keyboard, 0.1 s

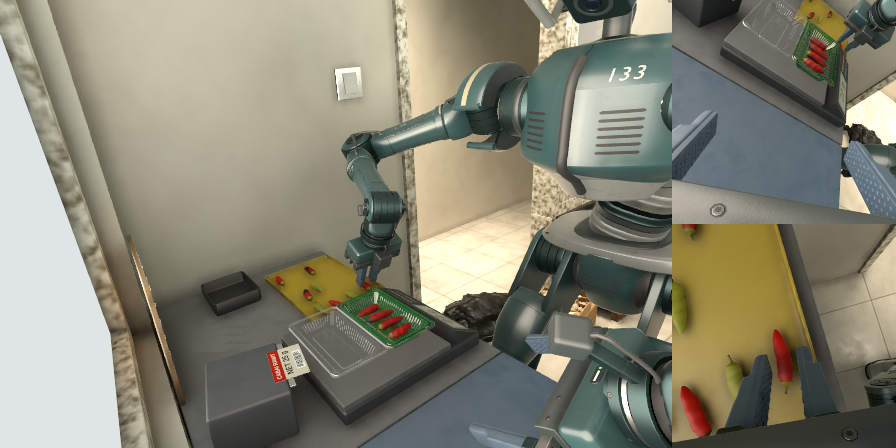R 21 405 781, -21 90 39, 88 0 48, 23. L 149 307 320, -41 52 75, 72 -32 61, 110. Base. Camera 438, -4 32 95, 99 12 0

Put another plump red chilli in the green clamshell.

R> f3 w1
